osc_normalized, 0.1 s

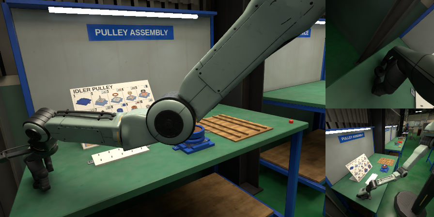R 374 687 -9, 3 2 -100, 78 63 3, 30, tips 22 22 129, 22 90 130, 8 52 90, -13 49 79. Base. Camera -225 326 352, 97 -9 -23, -11 -99 -7

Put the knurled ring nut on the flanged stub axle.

[-0.001, -0.001, -0.003, 0.000, 0.000, 0.000, 0.48, 0.000, 0.000, 0.000, 0.000, 0.000, 0.000, 0.000, 0.000, 0.000, 0.000, 0.000, 0.000, 0.000, 0.000, 0.000]
